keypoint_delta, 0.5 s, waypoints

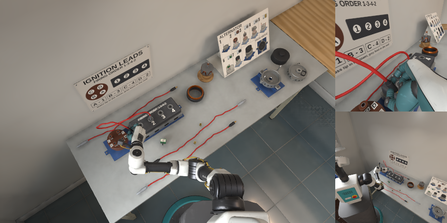R -208 1215 468, -53 69 49, 55 -15 82, 2, tips 16 33 107, 19 54 108, 7 46 62, -10 43 55, -22 42 50. Base. Camera 1374, -1 90 43, 100 1 0

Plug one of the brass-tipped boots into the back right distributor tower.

R441516491472450523470457514t500504497i503488491m500499500r500500500l500500500 B500500500
